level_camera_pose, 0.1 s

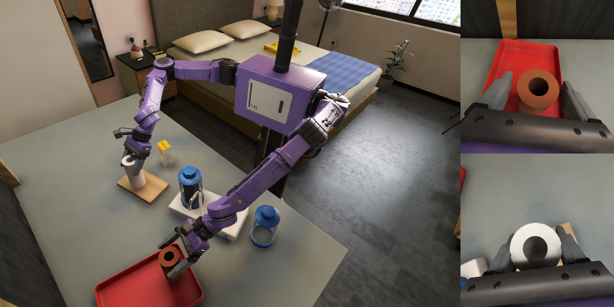R -359 694 626, -37 82 -44, -77 0 64, 61. L -152 707 287, -73 54 -41, -49 1 87, 81. Base. Camera 834, 3 69 72, 100 -4 0
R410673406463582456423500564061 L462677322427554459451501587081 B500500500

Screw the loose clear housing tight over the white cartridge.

R421667407466582454419500559051 L464667322430559460451501587081
